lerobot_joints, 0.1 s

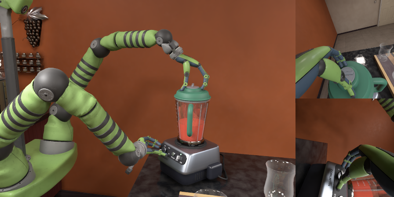R joints -1 43 8 112 -89 -53 -38, 630 71 126, 66 65 -37, -59 76 28, 49, tips 15 9 146, 23 73 144, 6 72 144. L joints -13 27 10 68 -40 53 49, 753 137 399, 12 -24 -96, -96 -29 -4, 73, tips 16 4 144, 23 -83 144, 7 -84 142. Torso joints 510. Camera 819 -1052 619, -21 95 -22, 98 22 0
{"right_j1.pos": -1.1, "right_j2.pos": 43.1, "right_j3.pos": 8.0, "right_j4.pos": 111.5, "right_j5.pos": -89.0, "right_j6.pos": -53.0, "right_j7.pos": -38.0, "right_grip.pos": 41, "right_thumb_x.pos": 15.0, "right_thumb_y.pos": 8.7, "right_thumb_z.pos": 146.2, "right_index_x.pos": 22.8, "right_index_y.pos": 73.1, "right_index_z.pos": 144.2, "right_middle_x.pos": 6.2, "right_middle_y.pos": 72.2, "right_middle_z.pos": 143.9, "left_j1.pos": -12.5, "left_j2.pos": 27.1, "left_j3.pos": 10.0, "left_j4.pos": 68.4, "left_j5.pos": -40.2, "left_j6.pos": 53.4, "left_j7.pos": 49.3, "left_grip.pos": 61, "left_thumb_x.pos": 16.3, "left_thumb_y.pos": 3.9, "left_thumb_z.pos": 144.3, "left_index_x.pos": 23.5, "left_index_y.pos": -83.1, "left_index_z.pos": 143.8, "left_middle_x.pos": 7.0, "left_middle_y.pos": -84.1, "left_middle_z.pos": 142.3, "t1.pos": 510.1}

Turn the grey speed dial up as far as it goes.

{"right_j1.pos": -1.4, "right_j2.pos": 44.4, "right_j3.pos": 8.2, "right_j4.pos": 110.1, "right_j5.pos": -88.7, "right_j6.pos": -53.0, "right_j7.pos": -38.0, "right_grip.pos": 41, "right_thumb_x.pos": 15.2, "right_thumb_y.pos": 9.2, "right_thumb_z.pos": 145.5, "right_index_x.pos": 22.7, "right_index_y.pos": 73.0, "right_index_z.pos": 144.3, "right_middle_x.pos": 6.1, "right_middle_y.pos": 71.9, "right_middle_z.pos": 143.4, "left_j1.pos": -12.4, "left_j2.pos": 27.4, "left_j3.pos": 9.8, "left_j4.pos": 69.2, "left_j5.pos": -40.1, "left_j6.pos": 53.5, "left_j7.pos": 49.6, "left_grip.pos": 49, "left_thumb_x.pos": 15.4, "left_thumb_y.pos": -0.3, "left_thumb_z.pos": 145.4, "left_index_x.pos": 22.6, "left_index_y.pos": -77.2, "left_index_z.pos": 143.0, "left_middle_x.pos": 6.2, "left_middle_y.pos": -80.1, "left_middle_z.pos": 143.0, "t1.pos": 509.4}
